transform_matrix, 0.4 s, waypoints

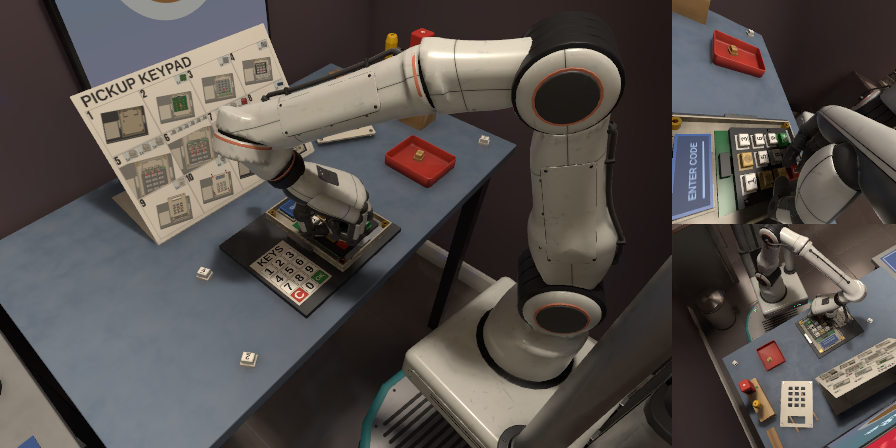R 407 171 894, -1 1 -100, -50 -87 0, 5, tips 24 47 155, 25 86 156, 9 62 105, -14 57 94, -30 56 84. Base. Camera -52 531 1542, 54 -43 -73, -61 -79 1
matrix: 0.867 -0.498 -0.010 0.407 -0.498 -0.867 0.005 0.171 -0.012 0.001 -1.000 0.894; gripper: 0.005; thumb: 0.024 0.047 0.155; index: 0.025 0.086 0.156; middle: 0.009 0.062 0.105; ring: -0.014 0.057 0.094; little: -0.030 0.056 0.084
base: 0.000 0.000 0.000

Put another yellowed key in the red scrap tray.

matrix: 0.867 -0.497 -0.010 0.408 -0.497 -0.867 0.007 0.170 -0.012 -0.001 -1.000 0.898; gripper: 0.000; thumb: 0.025 0.052 0.152; index: 0.025 0.081 0.155; middle: 0.009 0.061 0.096; ring: -0.014 0.057 0.086; little: -0.029 0.057 0.077
